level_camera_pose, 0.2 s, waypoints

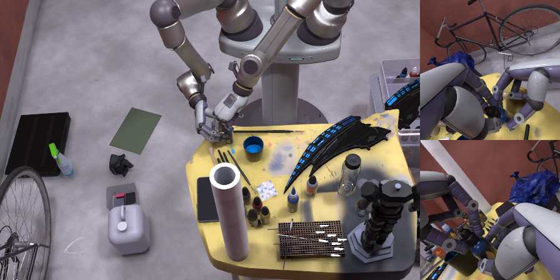R -98 1374 967, 84 26 -47, -47 -5 -88, 23, tips 16 31 136, 24 71 138, 5 70 138, -11 28 71. L -92 1329 965, 0 100 -1, 77 0 63, 15, tips 16 -32 137, 24 -66 138, 5 -63 138, -11 -28 70. Camera 1423, -9 82 56, 99 11 0
R475843492584526453453495412023t500500500i500500500m500500500r500500500 L477832491500600499577500563015t500500500i500500500m500500500r500500500

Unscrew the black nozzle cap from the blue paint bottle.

R475843492584526453452495412009t503534487i498480493m500481490r500499500 L477832491500600499532501595001t502485496i499511496m500507496
